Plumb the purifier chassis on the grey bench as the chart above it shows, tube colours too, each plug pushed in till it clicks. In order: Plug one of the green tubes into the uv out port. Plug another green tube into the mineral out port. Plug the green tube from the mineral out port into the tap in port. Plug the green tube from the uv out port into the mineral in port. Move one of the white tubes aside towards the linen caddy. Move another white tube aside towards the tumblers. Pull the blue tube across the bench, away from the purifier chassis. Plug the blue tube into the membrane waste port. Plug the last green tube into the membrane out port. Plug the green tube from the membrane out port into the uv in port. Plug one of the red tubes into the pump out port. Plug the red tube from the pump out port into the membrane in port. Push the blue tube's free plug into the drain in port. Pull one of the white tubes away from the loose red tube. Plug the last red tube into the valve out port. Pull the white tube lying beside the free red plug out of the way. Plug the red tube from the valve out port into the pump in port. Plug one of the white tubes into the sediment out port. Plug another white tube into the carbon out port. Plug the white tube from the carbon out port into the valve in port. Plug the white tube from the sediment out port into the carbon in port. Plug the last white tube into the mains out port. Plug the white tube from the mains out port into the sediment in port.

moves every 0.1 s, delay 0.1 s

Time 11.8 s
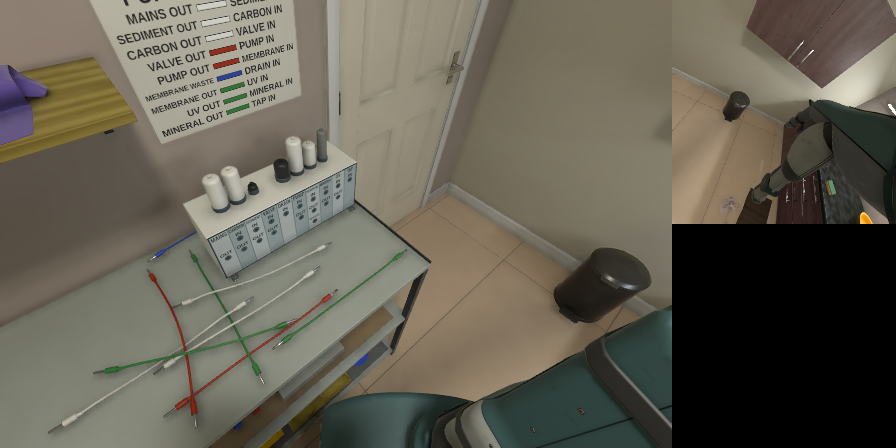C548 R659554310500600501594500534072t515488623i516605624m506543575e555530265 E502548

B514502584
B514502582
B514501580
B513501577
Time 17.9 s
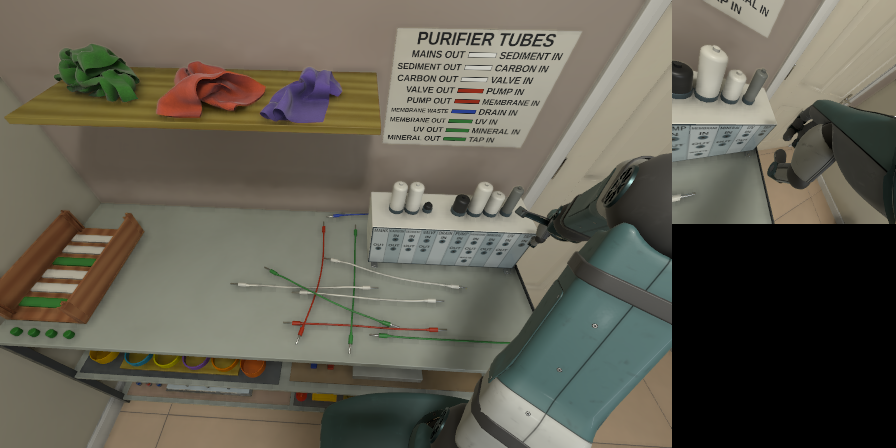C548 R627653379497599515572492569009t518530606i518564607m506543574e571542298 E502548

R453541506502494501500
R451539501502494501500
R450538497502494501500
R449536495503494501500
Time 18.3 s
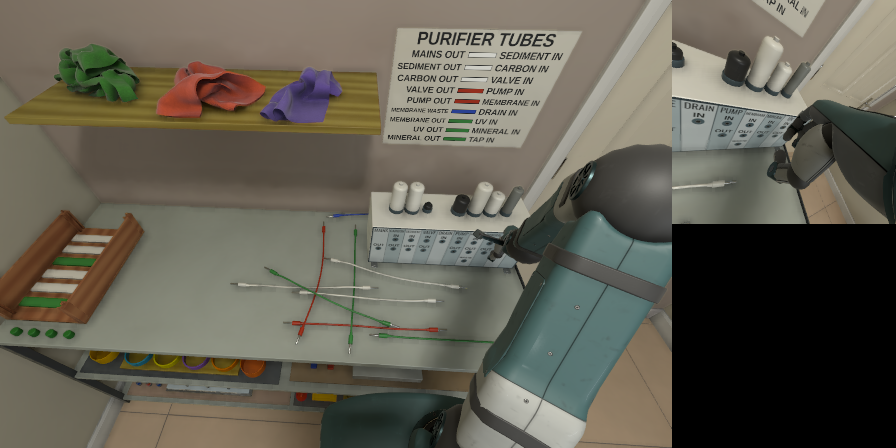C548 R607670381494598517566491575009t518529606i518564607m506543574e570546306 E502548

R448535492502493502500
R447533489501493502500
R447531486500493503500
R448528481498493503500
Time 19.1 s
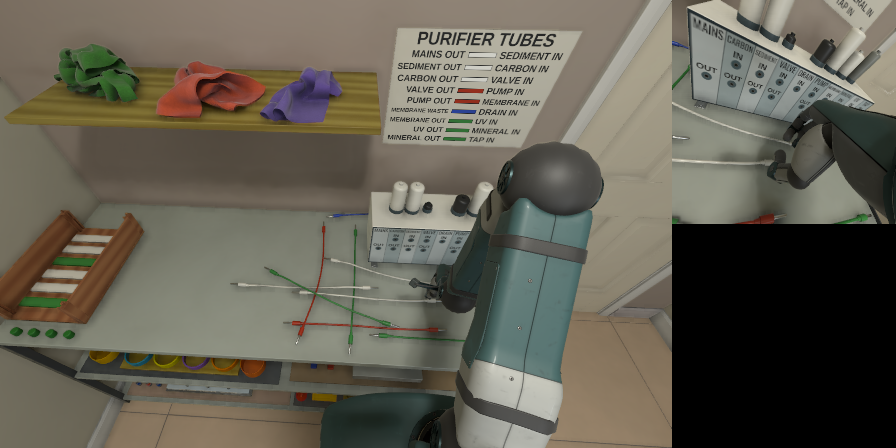C548 R565694365484598512550498586009t518529606i518564607m506543574e561556322 E502548

R453517464492492504500
R456524467494491503500
R461532471498492502500
R473538481506494501500
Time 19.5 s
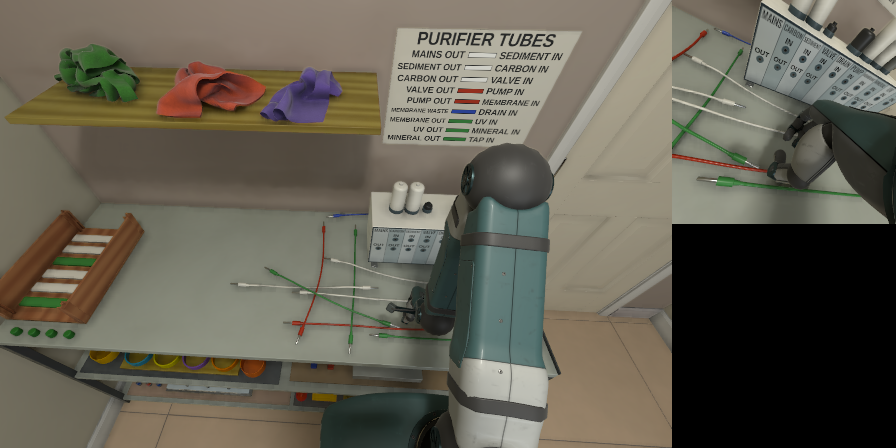C548 R547703351479598501540508591009t518529606i518564607m506543574e552560328 E502548

R485539490514497500500
R494531495516499500500
R497520498514500500500
R499510500509500500500
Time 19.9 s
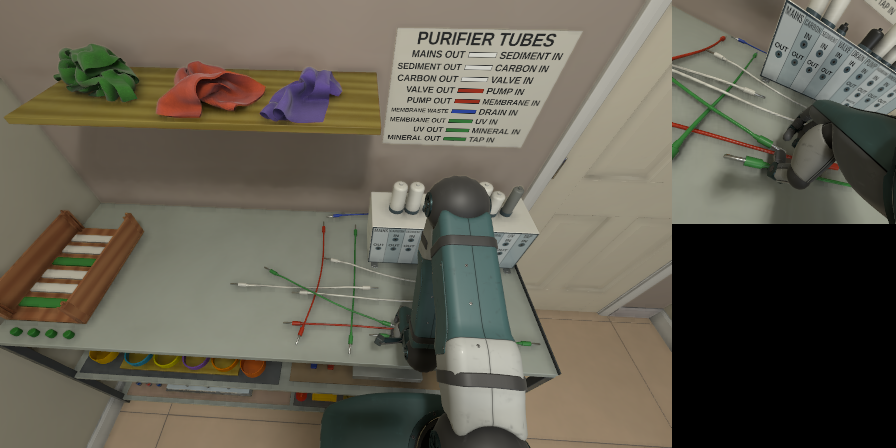C548 R541717346479596517536492593009t518529606i518565607m506543574e548585342 E502548

R500505500
R500502500501500500500
hold
hold
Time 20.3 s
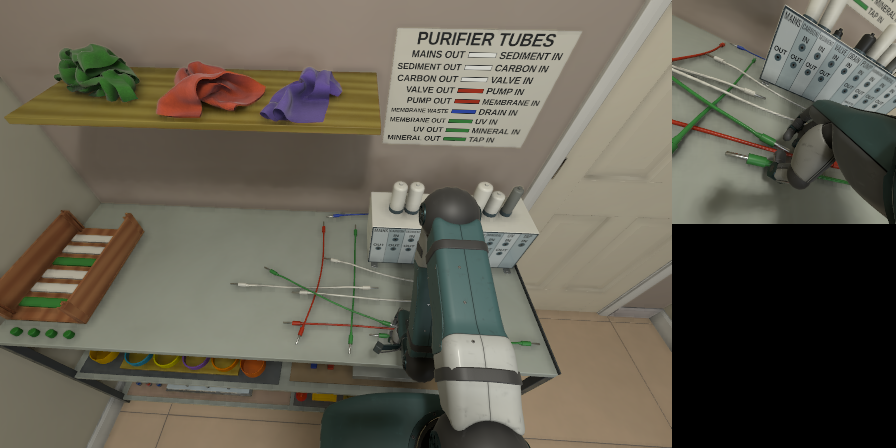C548 R541719347479595522536487592009t518529606i518565607m506543574e548593345 E502548

R498503509491500501500
R495506518482500503500
R493508522478501504500
R493510519480501503500
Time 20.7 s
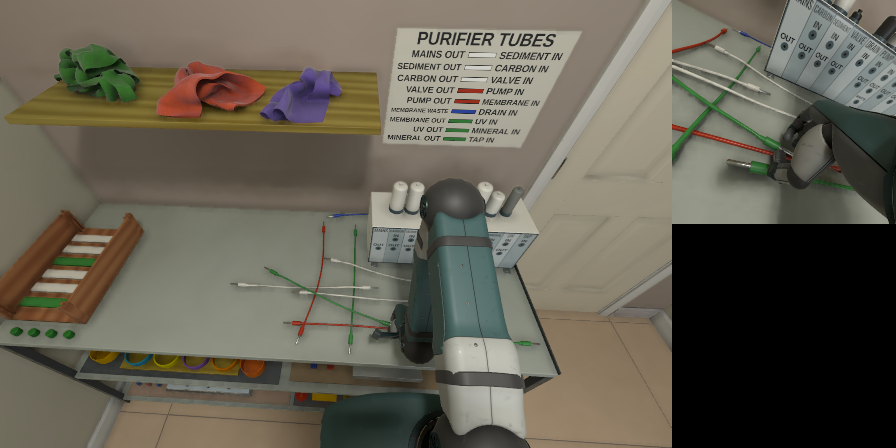C548 R540721351476597507536503593009t518529606i518565607m506543574e546586343 E502548

R495510513486500502500
R498510505t500505500i500496500
R499508499498500500500t500500501
R499506496t500499500i501496500
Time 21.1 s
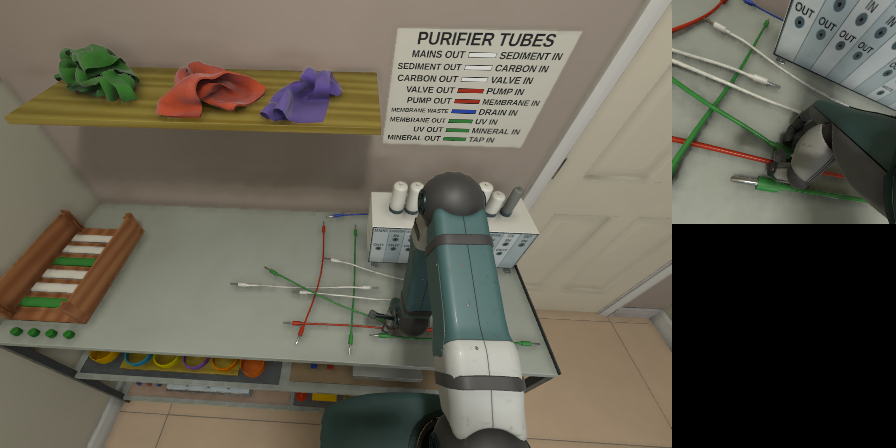C548 R538725355474596491537519591007t518531606i518563607m506543574e544582341 E502548

Rt500498500i501496501
R499505496i500496501
Ri500496501
Ri500496500
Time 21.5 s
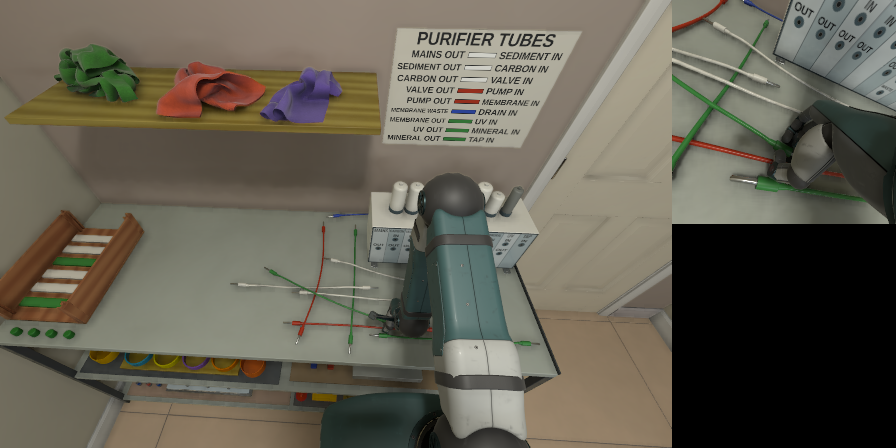C548 R538725355474596492537518591007t518530606i519559607m506543574e545583342 E502548

Ri500496500
R498503497i500496500
R499492497i500496501
R504482497499501500500i501496501
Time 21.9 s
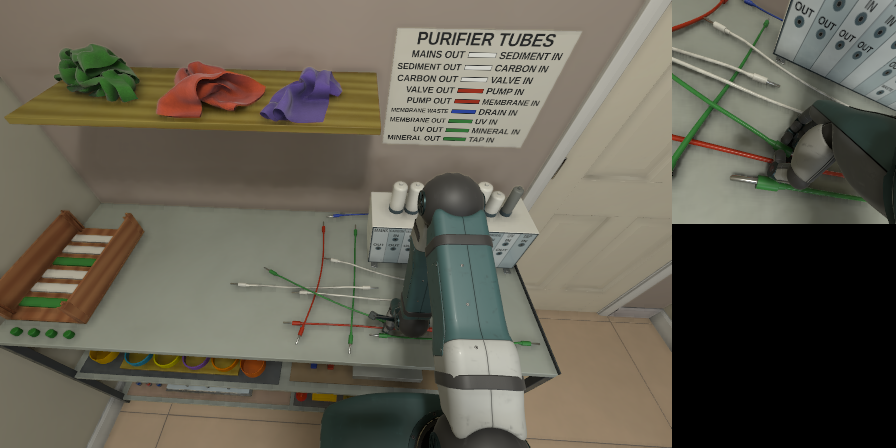C548 R538725354474596491537518591005t518529606i519556608m506543574e545582341 E502548

R522481499500507500500t500501500i500499500
R542488499499514500500t501510496i502493495m500500498
R556495500499517500500t500505500i500498499m499500500
R561498500500518500500t500504501
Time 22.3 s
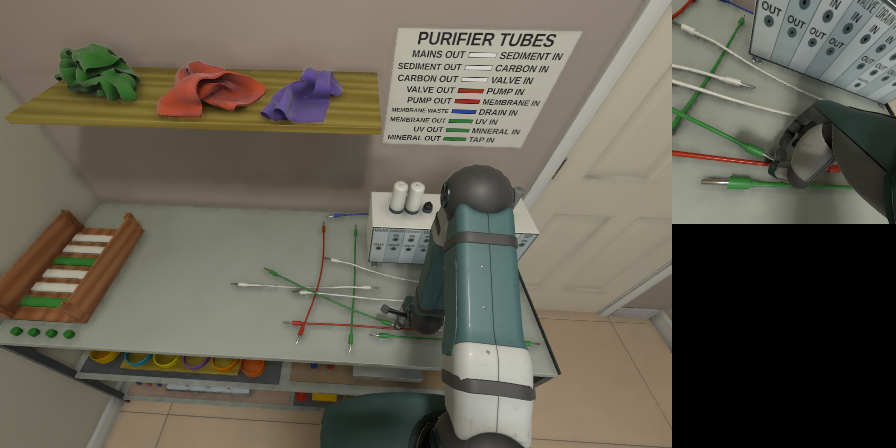C548 R549719354473596494548519585000t518534605i520550606m506543573e552576338 E502548

R562500499500518500500t500502502i499501502m500500501
R563500499500517500500t500504500
R563499499500516499500t500504500
R564499498500516499500t500505500
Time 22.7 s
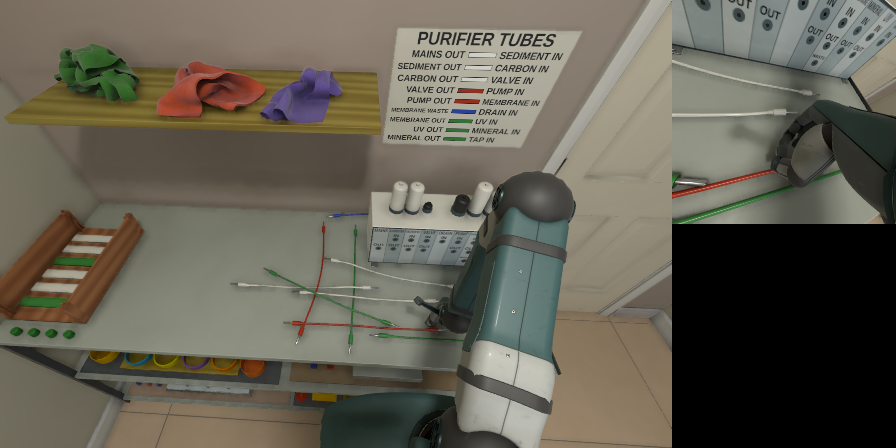C548 R574718354472596501568519571000t518538607i519551608m506543574e570575333 E502548

R563499498500515500500t500505500
R561501498500514500500t500502499i500498499m500500499
R551506498500511499500t500502498m500500497
R538512498500507499500
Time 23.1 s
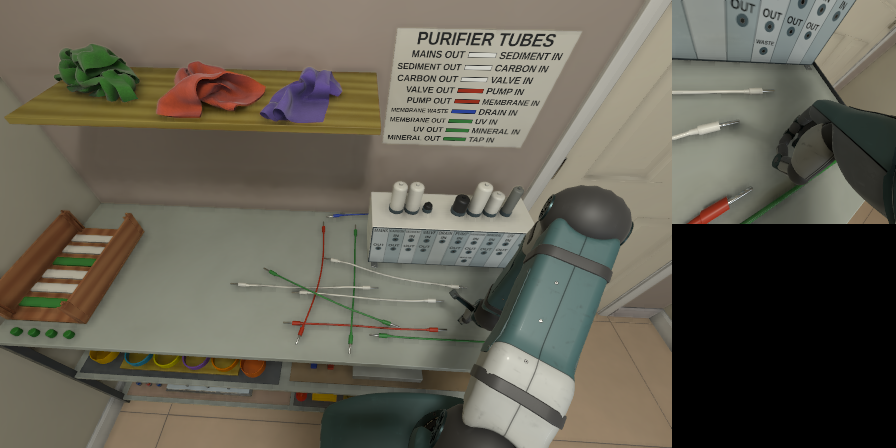C548 R599718354472596507581520555000t518540607i519552608m506543574e585575325 E502548

R521517498500504499500m500500497
R508518499m500500498
R502511499t500500499i500501499m500500499
R501504499t500495500i499507500m500500502
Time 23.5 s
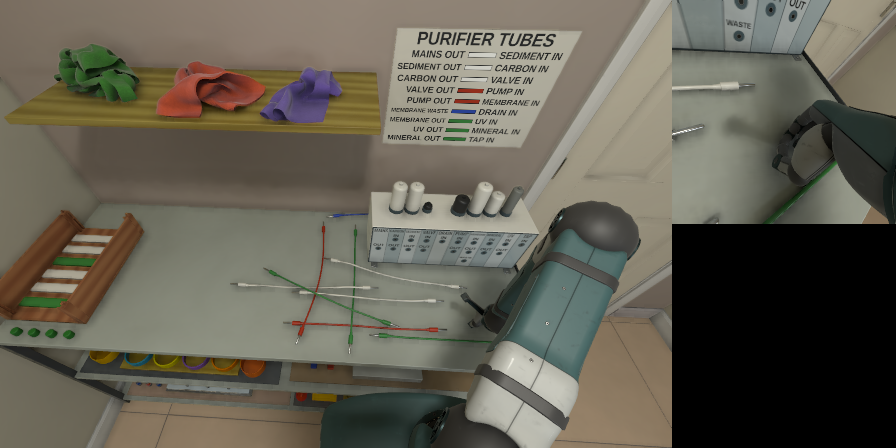C548 R606725354473596508584519551000t518540606i519551608m506543570e591582324 E502548

Rt500493501i498511500m500499503
Rt500493501i498511501
Rt500496500i498510502m500500502
Ri499508502
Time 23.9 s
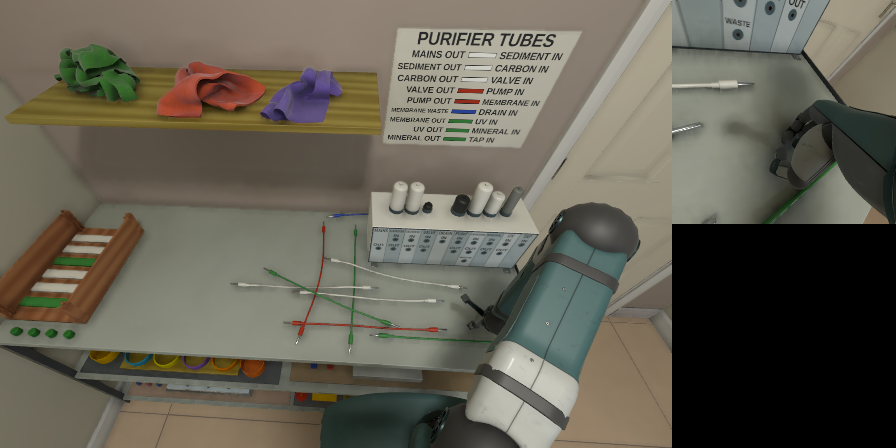C548 R607725354474596509584518551003t517533607i519559606m506543573e592582324 E502548

Ri499507502
R499502501499497500500i499506502
R500502503494483494500
R501502505490469487500i499505502
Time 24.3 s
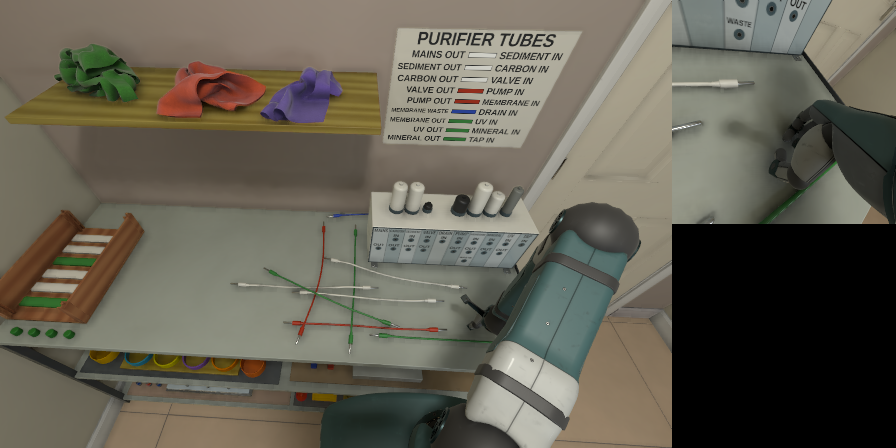C548 R607725354475597506583518554006t517532606i518563607m506543574e592582324 E502548

R501502506490462483500i499504502
R501501506491461481500i499503503
R501501505493464479500
R501502504496467479500i499502503
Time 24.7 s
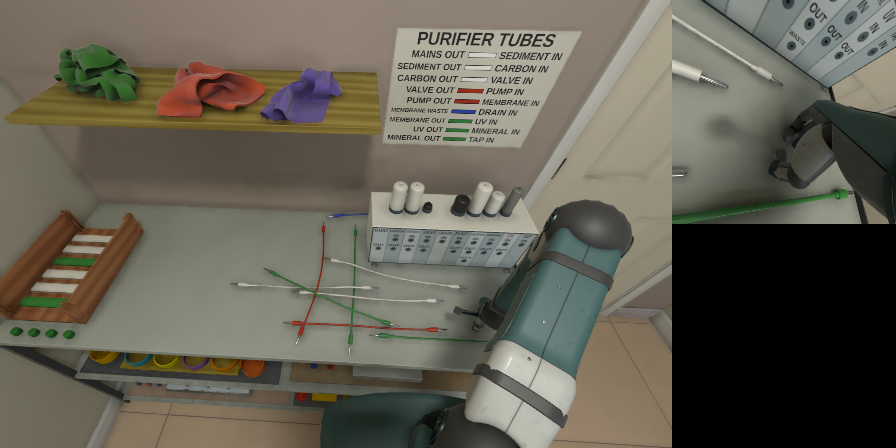C548 R609725355503599487548510587007t518532606i518564608m506543574e590582326 E502548

R501503504498471478500i499501502
R501503503500475478500
R501502503502479479500
R501502503502483480500i499502502
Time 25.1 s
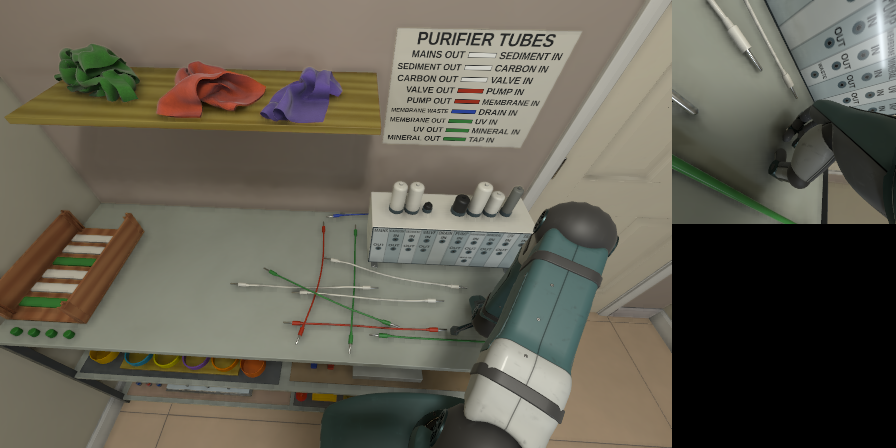C548 R611725357538592493514502599006t518532606i518562608m506543574e589585328 E502548

R501502502502489487500
Rt500504500i500496501
R500504500500499499500i501495500
R500505500t500504500i501495500
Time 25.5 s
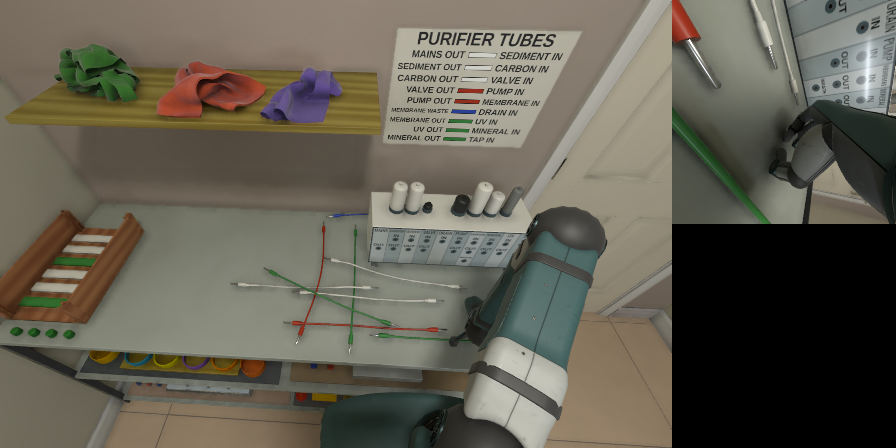C548 R612724358552586501501498600003t517534606i518561608m506543574e589590330 E502548

Ri501495500
Ri500495500
Rt500501500
Rt500496501i500496501
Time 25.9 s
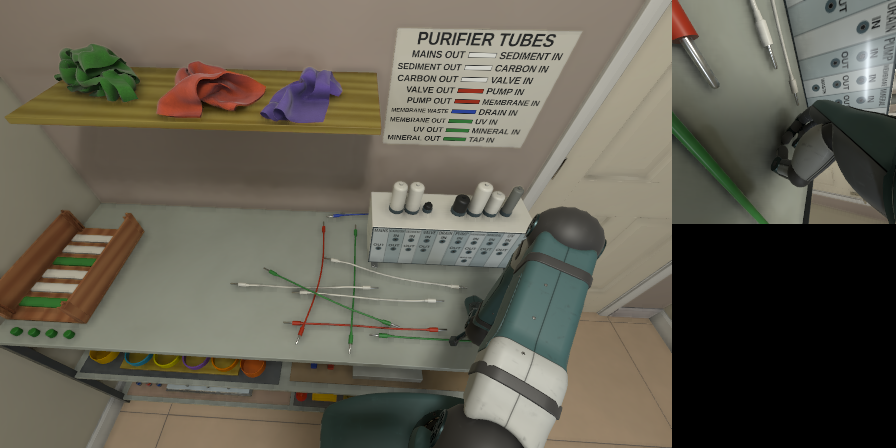C548 R612725358552586501501498600000t517537606i519556607m506543574e589590330 E502548

hold
Rt501496501i500496501
Rt501495500i499509501
R500503497t501494501i498513501
R499502498t501494501i498515501
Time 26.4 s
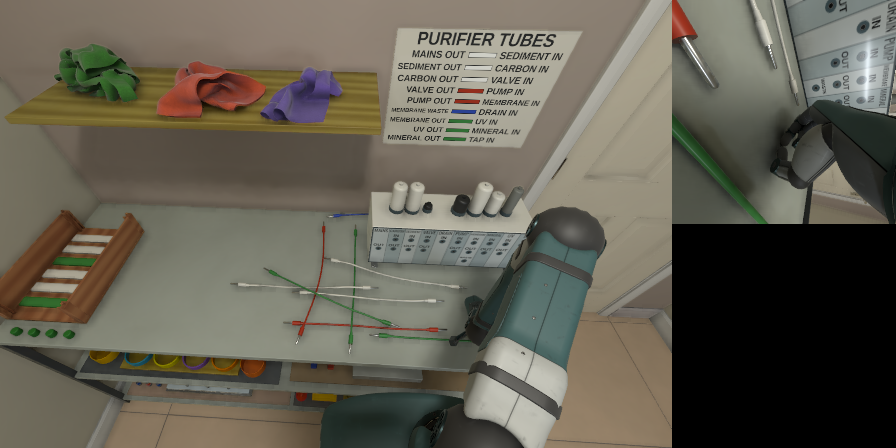C548 R612725358552586501501498600000t517534606i519554606m507543574e589590330 E502548

R500501500t501495502i498512502
R501501500i499508501
R509501499500502500500t501500500i500499500
R517502499500503500500t501506498i502491498m500500498
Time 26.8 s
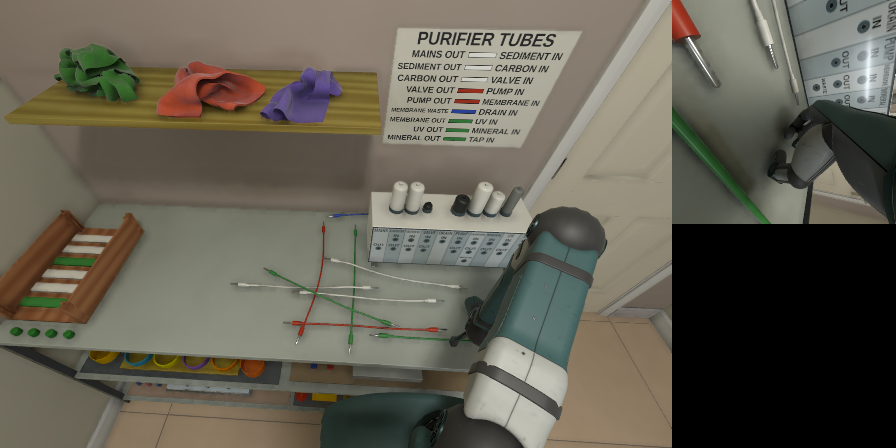C548 R612725357552586501501498600011t517530606i517569607m506543574e589590330 E502548

R514503500500503500500t501514495i503483494m500500497
R506504500t502520491i504480490m500500497
Rt502517492i503484492m500500497
Rt502512494i502490496m500500497
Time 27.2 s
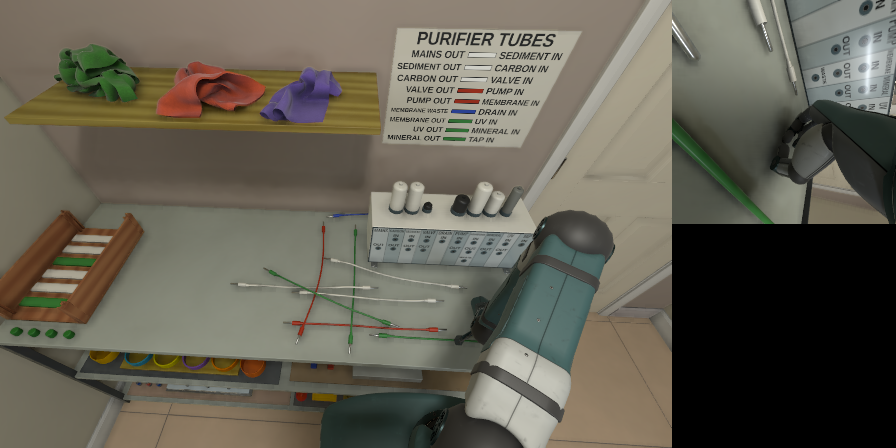C548 R617726357551586499505498600000t518541601i520554602m507543571e591591328 E502548

Rt502512494i502489496m500500497
Rt502513493i502488495m500500497
Rt499497504i499500505m500500506
Rt500499503
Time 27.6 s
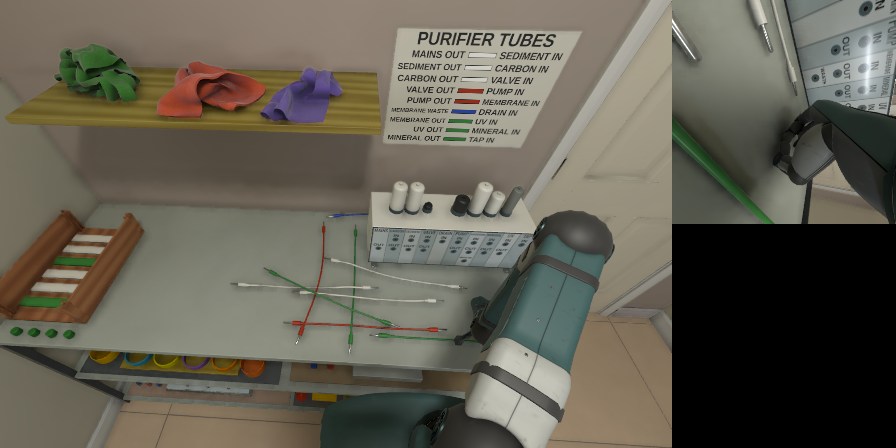C548 R617725357551586499505498600000t518543603i519554604m507543568e591590328 E502548

Rt500490503i498510504m500500503
R501502500t500489502i498514503m499501502
R501501500t500488502i497516503
Rt500490502i498513502
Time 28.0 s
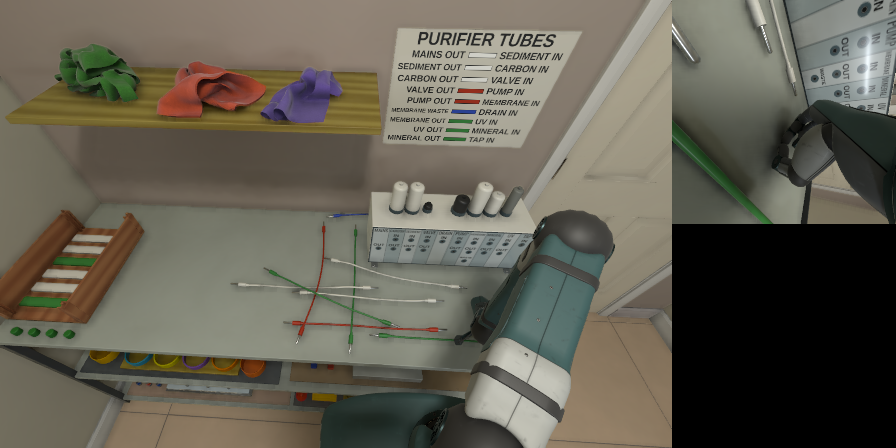C548 R617725358551586499505498600000t517537605i519558606m506543573e591590328 E502548

R502501499t501492502m500500501
R508502499500501500500t501497501i500504501
R513502499500502500500t501505499i501494499m500500499
R510503499t501514495i502485494m500500497
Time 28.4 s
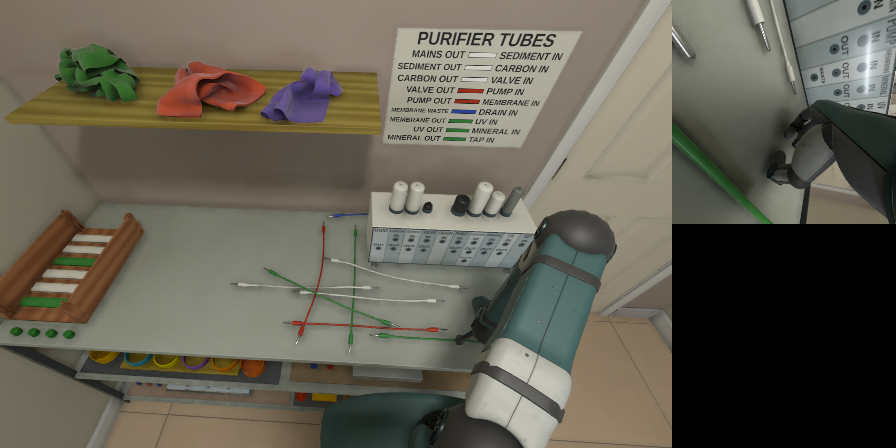C548 R618725357552586499505498600014t517528606i517570608m506544574e592590328 E502548

R505504499500501500500t502521491i504479490
Rt503519490i504481490m500500497
R500502500t502512494i502489495m500500497
Rt502511495i501490497m500500497
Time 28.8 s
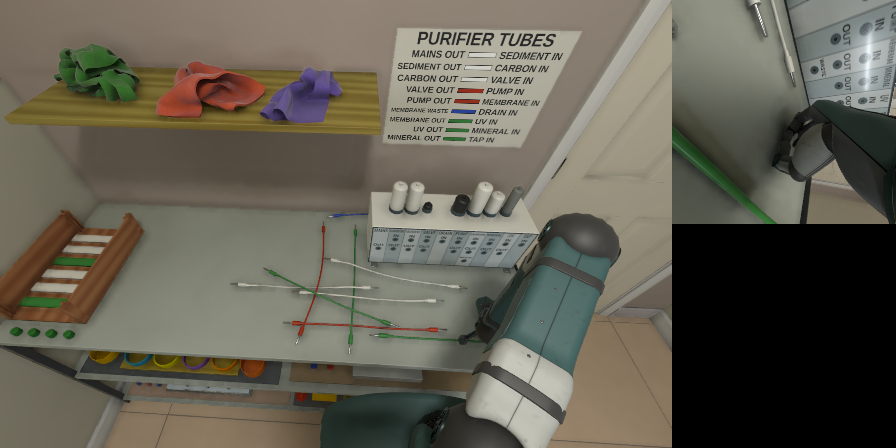C548 R620725357551586498507498600000t518542601i521555601m506544571e593591327 E502548

Rt502512494i502489496m500500497
Rt500494504i499501505m500500505
R501502500t500497504i500500505
Rt500500503i500500504
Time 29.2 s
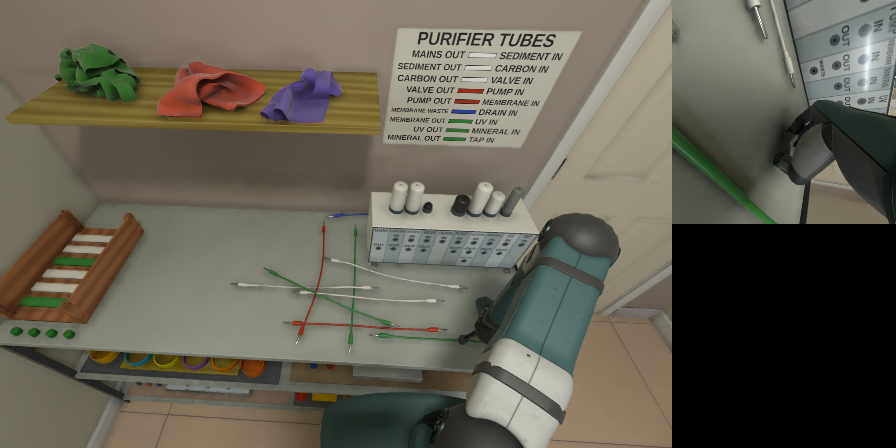C548 R620725357552586498507498600000t518543603i519554604m506543569e593591327 E502548

Rt500491502i498511503
Rt500485502i497515502
R502504500499500500500t500483502i497517502
Rt501485503i498513503
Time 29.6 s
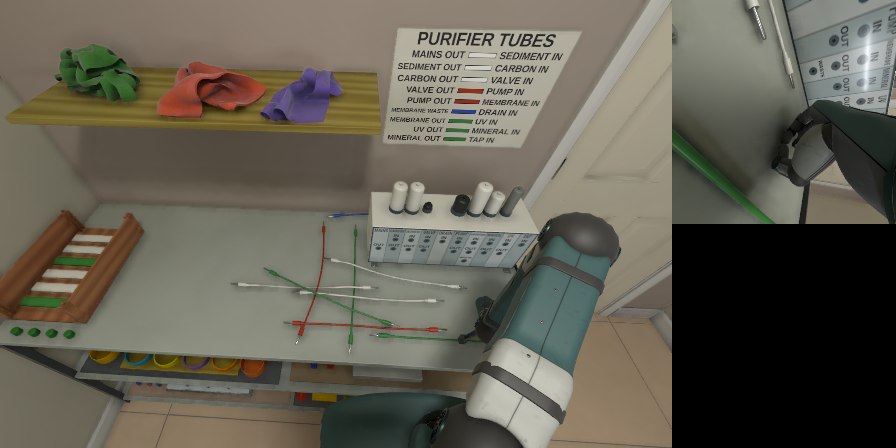C548 R620725357552586498507498600000t517536605i519559606m506544574e593590327 E502548

Ri498509502
Rt501498501i500500501
R500502499t502509498i502490498m500500498
R501495498t502518494i503482493m500500497
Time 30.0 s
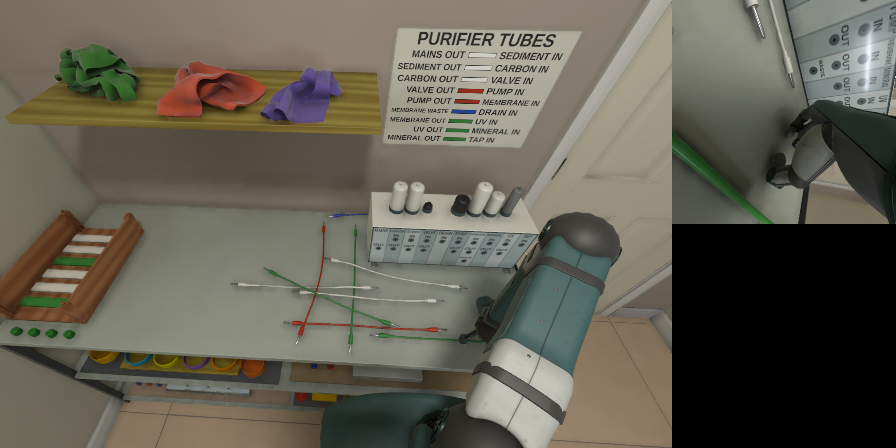C548 R621725357551586498507498600016t516525606i517570607m506544574e593590327 E502548

R503486496500500499500t503523490i504479489m500500497
R512480485500502496500t502515494i502487494m500500497
R522481473500504494500t499489506i497511507m500500502
R529484465500505492500t499488505
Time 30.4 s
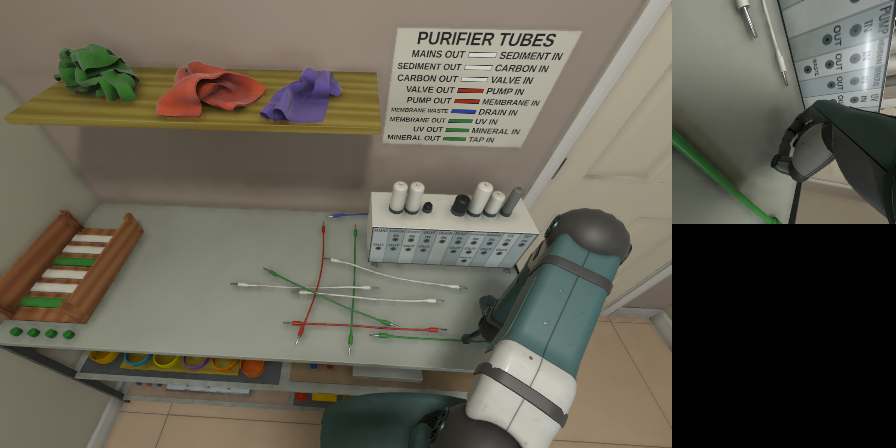C548 R622720354553585497508498600000t518541601i520554601m506544571e594586324 E502548

R531487463499505491500i498511505
R529489465498505492500m500500502
R526491469498505493500
R520493477499504495500
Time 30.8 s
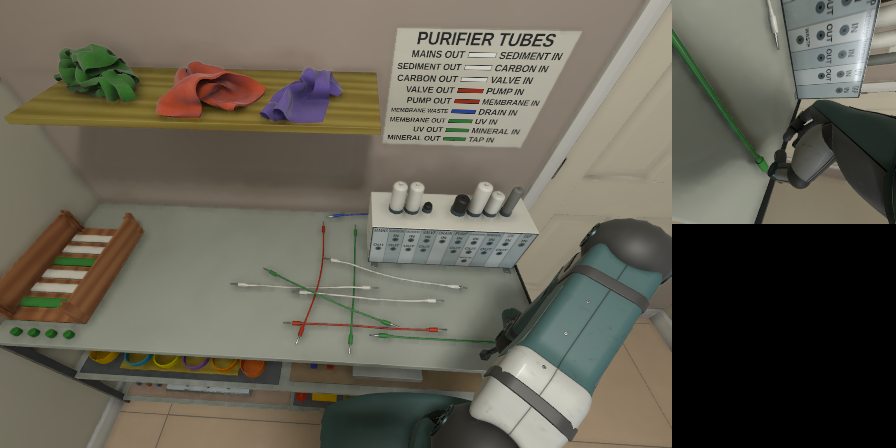C548 R634714340562578492515498599009t517530606i518564608m506543573e601583316 E502548

R513495484499503496500
R507498491
R504499495
hold
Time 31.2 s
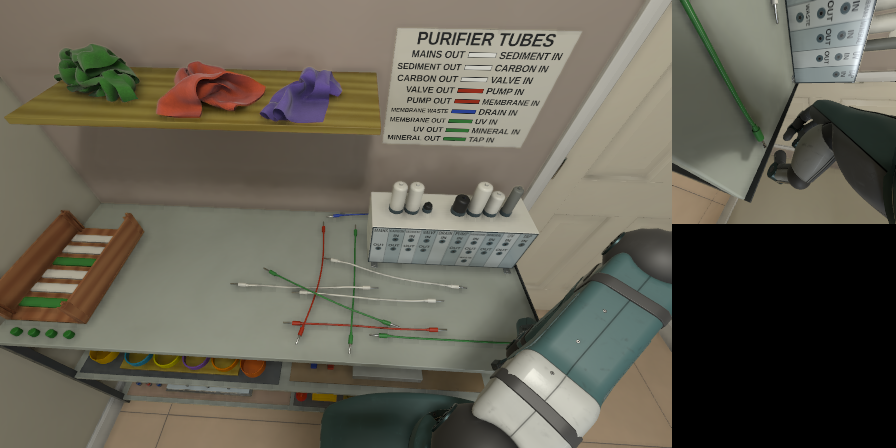C548 R640712333566574489519498598010t517529606i518565608m506543574e605582311 E502548

hold
hold
R501510505500499500500
R502520509
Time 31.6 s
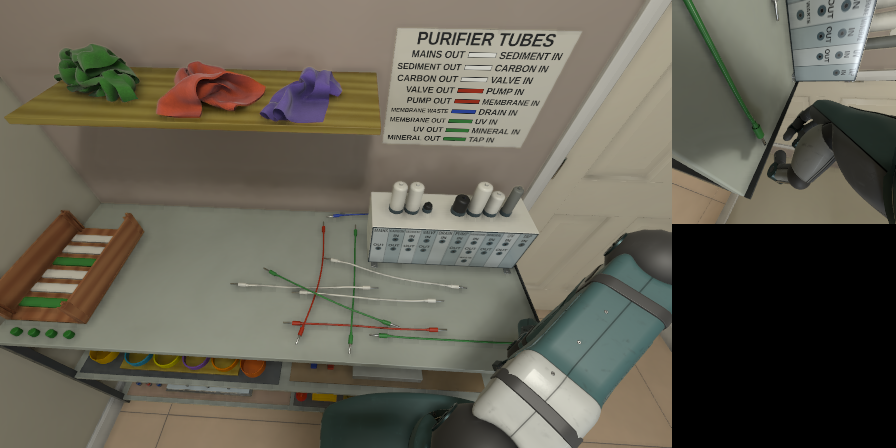C548 R641712332566574488519498598010t517529606i518565608m506543574e605582311 E502548

R502525510500498500500
R501523509
R500519505
R499514503t500505500i500495500
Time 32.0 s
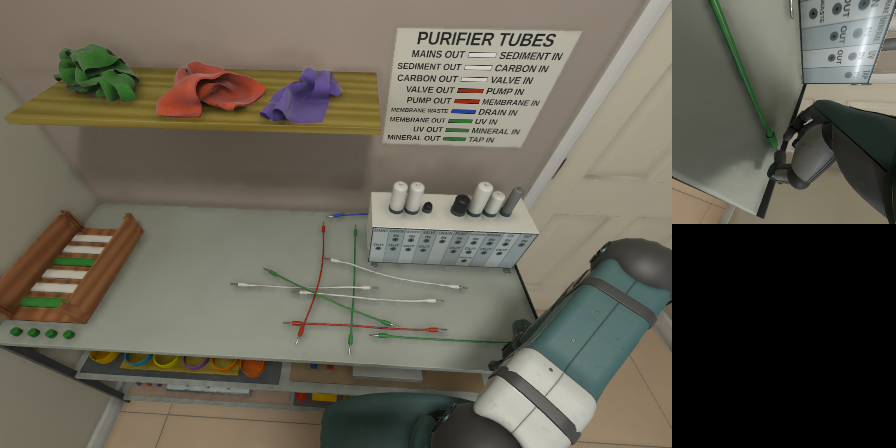C548 R642721336566574490517498599010t517529606i518565608m506543574e606591314 E502548

R499509501
R499505501
Ri501495500
hold
